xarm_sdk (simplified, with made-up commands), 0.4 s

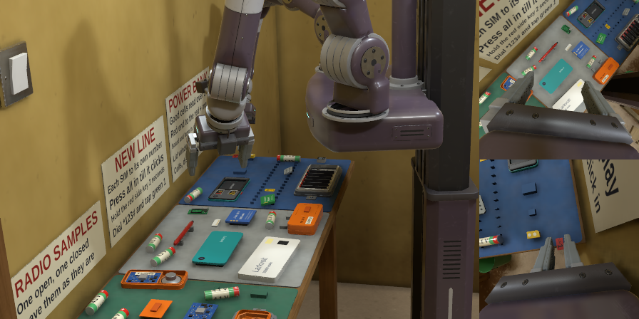R 349 -416 26, 10 52 -85, 98 -21 -1, 22. L 335 238 211, 19 -50 -84, -94 -34 -1, 94. Base. Camera 186 1709 729, 7 -94 -33, -100 -5 -6
right.set_servo_cartesian([348.5, -416.2, 26.1, -179.1, -31.7, 77.6])
right.set_gripper_position(199)
left.set_servo_cartesian([335.4, 237.6, 210.7, -179.5, -32.5, -70.4])
left.set_gripper_position(850)
base.move(0.0, 0.0, 0.0)

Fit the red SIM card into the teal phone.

right.set_servo_cartesian([348.4, -414.7, 15.9, -179.5, -31.6, 77.9])
left.set_servo_cartesian([335.5, 237.6, 210.6, -179.5, -32.6, -70.4])
